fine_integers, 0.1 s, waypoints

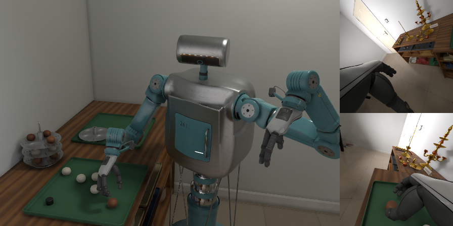R 504 -111 79, -2 39 -92, 100 5 0, 45, tips 15 17 124, 21 77 125, 4 77 125. L 358 440 402, 0 0 -100, -100 0 0, 96, tips 15 12 123, 21 -106 124, 4 -106 125. Base. Camera 1150 709 841, -71 -59 -38, -65 76 2
50427,-11081,7877,-19505,-20416,-3984,4550,1467,1663,12438,2127,7687,12528,413,7739,12514,35818,44008,40154,22205,-22223,9,9600,1514,1197,12310,2121,-10565,12425,411,-10618,12530,0,0,0

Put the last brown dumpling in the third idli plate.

50121,-11340,7677,-19625,-23195,-1303,4489,1477,1626,12439,2123,7693,12525,420,7646,12507,35815,44012,40139,22202,-22225,17,9600,1513,1196,12310,2121,-10565,12425,411,-10618,12530,2,5,4
